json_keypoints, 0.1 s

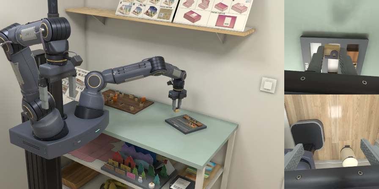R 388 -402 501, 0 0 -100, 0 -100 0, 110. L 349 666 84, 0 0 -100, 48 87 0, 29. Base. Camera 1079 -1089 892, -46 81 -36, 86 51 5
{"right": {"points": [388.0, -401.7, 620.8, 387.8, -336.7, 500.7, 387.8, -466.7, 500.8]}, "left": {"points": [349.0, 665.9, 204.0, 360.5, 687.5, 84.0, 336.8, 644.7, 84.0]}, "base": [0.0, 0.0, 0.000]}

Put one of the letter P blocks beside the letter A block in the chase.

{"right": {"points": [388.2, -402.0, 620.5, 387.9, -336.9, 500.6, 387.9, -466.9, 500.5]}, "left": {"points": [407.1, 642.6, 201.7, 416.7, 660.9, 81.8, 398.0, 624.4, 81.7]}, "base": [0.1, 0.0, 0.000]}
